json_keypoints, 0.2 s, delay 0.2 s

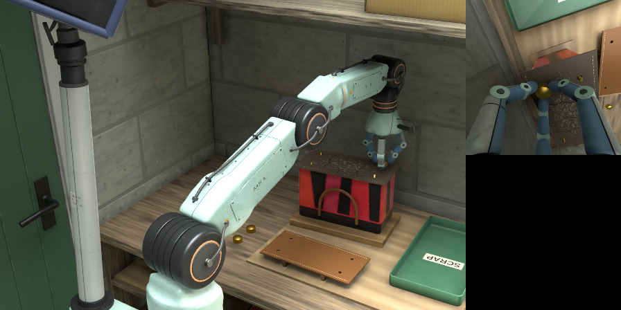R 687 -99 204, 4 0 -100, -72 69 -3, 21, tips 0 -19 145, 16 9 145, -16 9 145. Base. Camera -788 -693 990, 73 53 -44, 57 -82 -5
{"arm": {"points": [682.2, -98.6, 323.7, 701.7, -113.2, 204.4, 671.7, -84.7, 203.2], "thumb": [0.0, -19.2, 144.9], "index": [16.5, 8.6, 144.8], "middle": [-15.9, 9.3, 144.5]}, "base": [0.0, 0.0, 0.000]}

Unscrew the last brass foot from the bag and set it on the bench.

{"arm": {"points": [682.2, -99.3, 326.5, 699.4, -103.9, 207.0, 674.1, -95.0, 206.1], "thumb": [0.0, -11.6, 141.5], "index": [4.8, 3.0, 138.9], "middle": [-5.4, 3.7, 139.3]}}
